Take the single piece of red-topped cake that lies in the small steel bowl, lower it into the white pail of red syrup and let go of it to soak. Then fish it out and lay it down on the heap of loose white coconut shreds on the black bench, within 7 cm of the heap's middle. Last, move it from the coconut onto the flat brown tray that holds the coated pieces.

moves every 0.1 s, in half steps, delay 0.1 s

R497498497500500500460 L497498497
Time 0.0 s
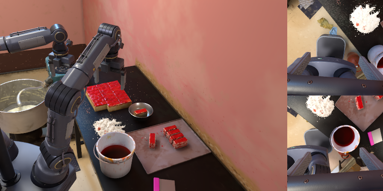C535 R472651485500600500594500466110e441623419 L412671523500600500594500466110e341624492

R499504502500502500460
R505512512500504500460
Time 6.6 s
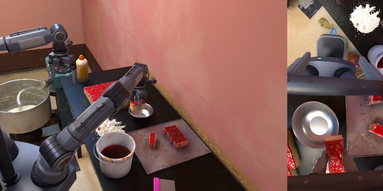C535 R504722541501600500543500410032e480651467 L412671523500600500594500466110e341624492

R467470403
R467472403
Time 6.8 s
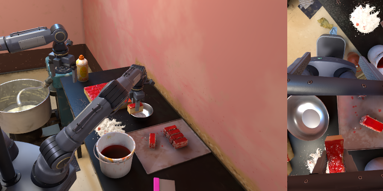C535 R501719532501600500543500410032e477644458 L412671523500600500594500466110e341624492

R467474403
R469476406
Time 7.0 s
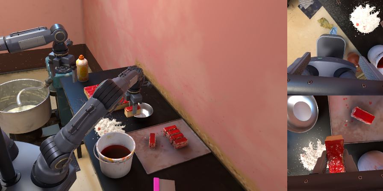C535 R497716521501600500543500410032e473637448 L412671523500600500594500466110e341624492

R469480406
R467482403
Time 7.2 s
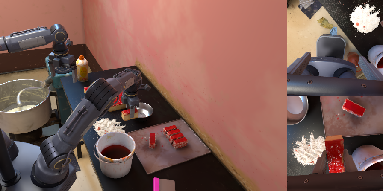C535 R494713511501600500543500410032e467632440 L412671523500600500594500466110e341624492

R467486403
R469490404
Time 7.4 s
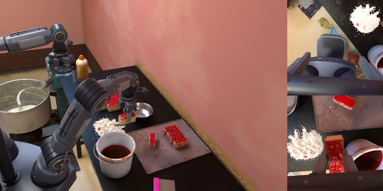C535 R491712500501600500543500410032e459628432 L412671523500600500594500466110e341624492

R468494401
R467498403
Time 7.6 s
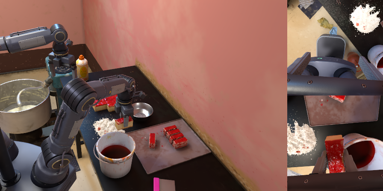C535 R487711490500600500543500410032e450625426 L412671523500600500594500466110e341624492

R472500411
R473500419e422494473
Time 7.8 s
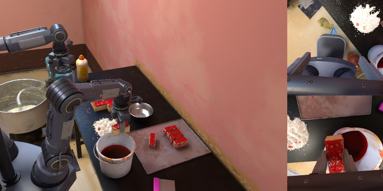C535 R484711479500600500543500410032e440623421 L412671523500600500594500466110e341624492

R481498443
R487498465
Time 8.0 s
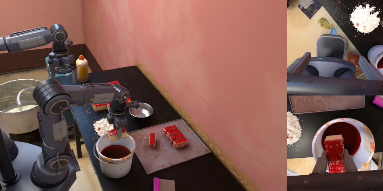C535 R481711470500600500543500410032e431622418 L412671523500600500594500466110e341624492

R494500484
hold
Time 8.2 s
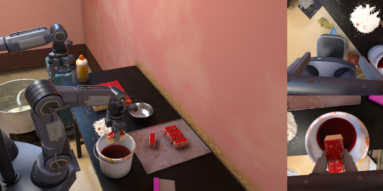C535 R480711466500600500543500410032e427622416 L412671523500600500594500466110e341624492

hold
hold
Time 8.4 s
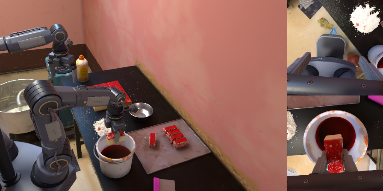C535 R480711466500600500543500410032e427622416 L412671523500600500594500466110e341624492

hold
R499510498
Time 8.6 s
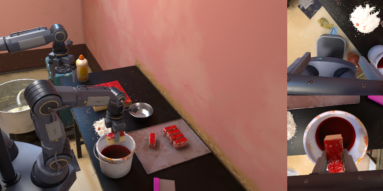C535 R480711466500600500543500410032e427622416 L412671523500600500594500466110e341624492

R499528498
R501552498
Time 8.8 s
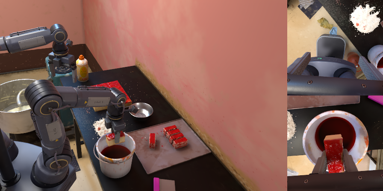C535 R480713465500600500543500410032e427622417 L412671523500600500594500466110e341624492

R502570499
R502580499
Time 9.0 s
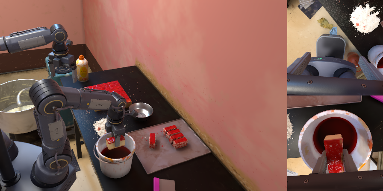C535 R480720465500600500543500410032e430622418 L412671523500600500594500466110e341624492

R502580499
R501568498
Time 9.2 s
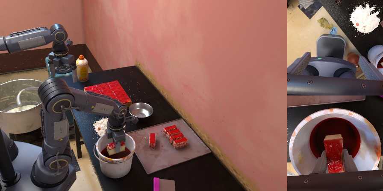C535 R481729465500600500543500410032e436622420 L412671523500600500594500466110e341624492

R499552498
R499538498
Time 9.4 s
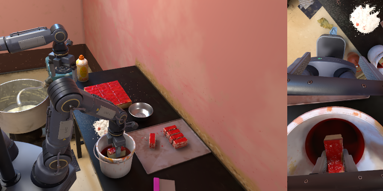C535 R481736465500600500543500410032e442623423 L412671523500600500594500466110e341624492

R498528499501500498534
R498514499
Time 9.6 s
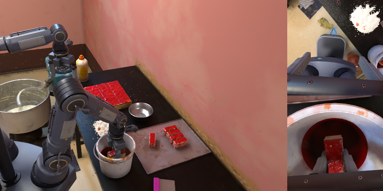C535 R481740465500600500543500410032e446624424 L412671523500600500594500466110e341624492

hold
hold
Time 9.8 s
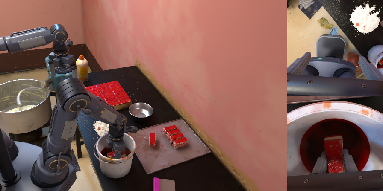C535 R481742465501600500543500410032e448624425 L412671523500600500594500466110e341624492

hold
hold
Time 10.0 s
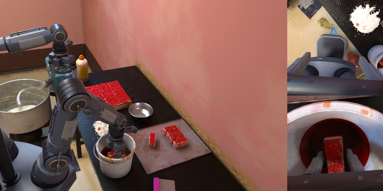C535 R481742465501600500543500410057e448624425 L412671523500600500594500466110e341624492

hold
hold
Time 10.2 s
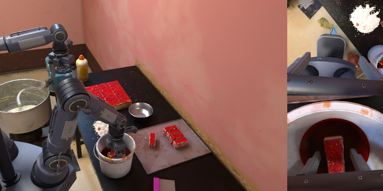C535 R481742465501600500543500410066e448624425 L412671523500600500594500466110e341624492

hold
hold
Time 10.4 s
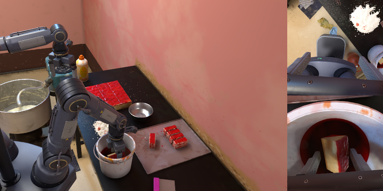C535 R481741465501600500543500410066e448624425 L412671523500600500594500466110e341624492

R498486499
R496470499
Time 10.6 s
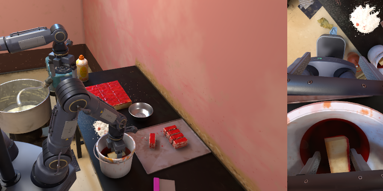C535 R481741465500600500543500410066e448624425 L412671523500600500594500466110e341624492

R497448497501500502500
R497434497
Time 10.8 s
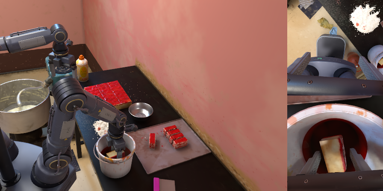C535 R481737465500600500543500410066e445624424 L412671523500600500594500466110e341624492

R498444499
R498462499
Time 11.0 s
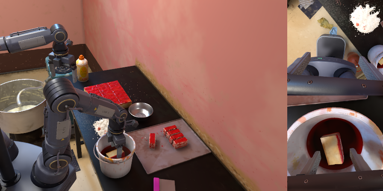C535 R481730465500600500543501410066e439623422 L412671523500600500594500466110e341624492

R498482499
hold
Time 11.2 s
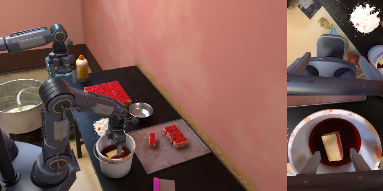C535 R481727465500600500543501410066e436622420 L412671523500600500594500466110e341624492

hold
hold
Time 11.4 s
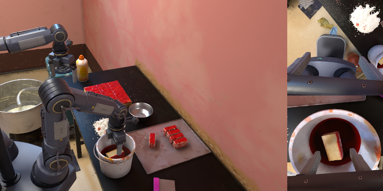C535 R481727465499600500543501410066e436622420 L412671523500600500594500466110e341624492

hold
hold
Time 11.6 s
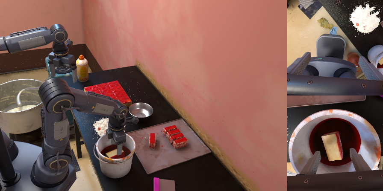C535 R481727465499600500543501410066e436622420 L412671523500600500594500466110e341624492

hold
hold
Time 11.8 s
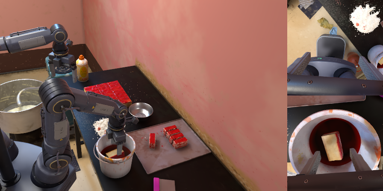C535 R481727465499600500543501410066e436622420 L412671523500600500594500466110e341624492

hold
hold
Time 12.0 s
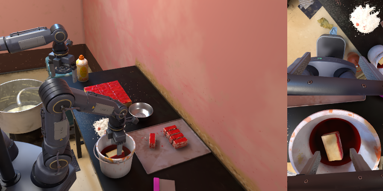C535 R481727465499600500543501410066e436622420 L412671523500600500594500466110e341624492

hold
hold
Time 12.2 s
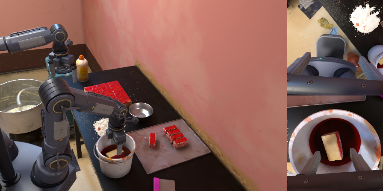C535 R481727465499600500543501410066e436622420 L412671523500600500594500466110e341624492

hold
hold
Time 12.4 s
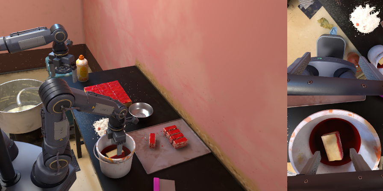C535 R481727465499600500543501410066e436622420 L412671523500600500594500466110e341624492

hold
hold
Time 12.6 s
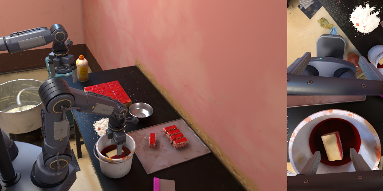C535 R481727465499600500543501410066e436622420 L412671523500600500594500466110e341624492

hold
hold
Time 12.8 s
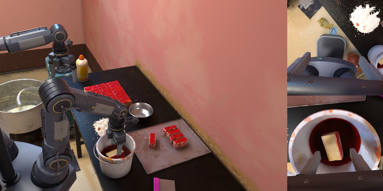C535 R481727465499600500543501410066e436622420 L412671523500600500594500466110e341624492

R498502499500496500497
R496508501501492498500
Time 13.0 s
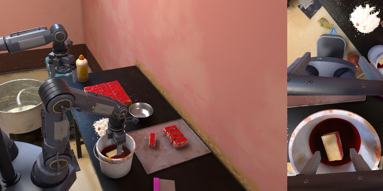C535 R481727465499600500544501410066e436622420 L412671523500600500594500466110e341624492

R493520504501484498500
R492532506500480500497
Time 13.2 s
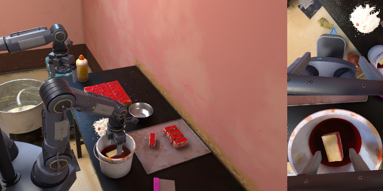C535 R481728466500600500547500412063e437622420 L412671523500600500594500466110e341624492

R494544505500486500500
R498552501501492498497
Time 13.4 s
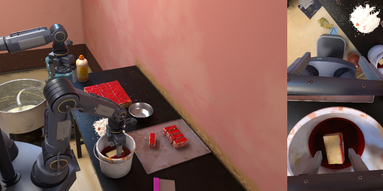C535 R480733467500600500554500416060e440623422 L412671523500600500594500466110e341624492

R498546499
R498532499500500500497
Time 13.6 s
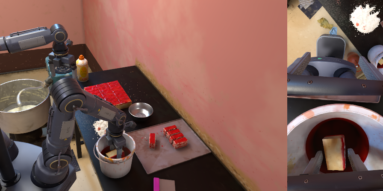C535 R480739467500600500556500417057e444624424 L412671523500600500594500466110e341624492

R496516499
R496504499500500500497
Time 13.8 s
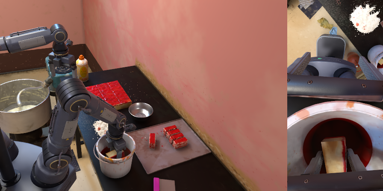C535 R480742467500600500555500417054e448624425 L412671523500600500594500466110e341624492

hold
R498498499500500500497
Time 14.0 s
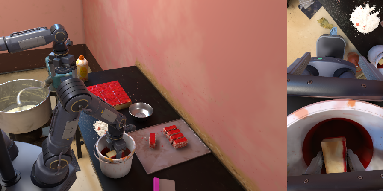C535 R480742467500600500556500417051e449625425 L412671523500600500594500466110e341624492

hold
R499498498501500498497
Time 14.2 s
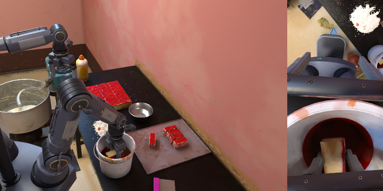C535 R480742467500600500556500417048e449625426 L412671523500600500594500466110e341624492

hold
R496498499500500500497
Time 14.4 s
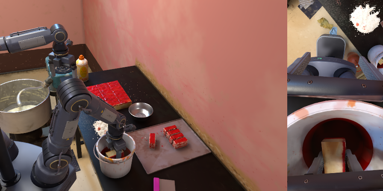C535 R480742467500600500556500417045e449624425 L412671523500600500594500466110e341624492

R498498499
hold
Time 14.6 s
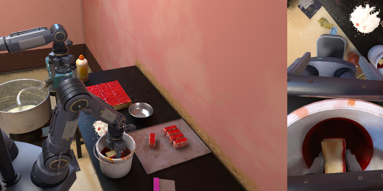C535 R480742467500600500556500417043e448624425 L412671523500600500594500466110e341624492

R499496498
R496488499
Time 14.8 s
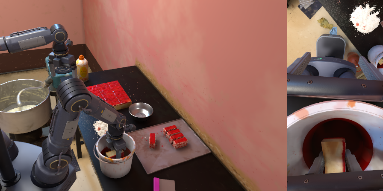C535 R480742467500600500556500417043e449624425 L412671523500600500594500466110e341624492

R496476499
R499456498
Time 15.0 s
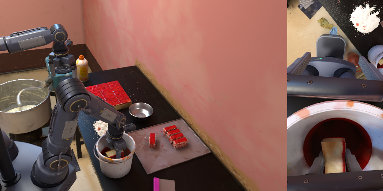C535 R480740467500600500555500417043e448624425 L412671523500600500594500466110e341624492

R499438498
R499426498
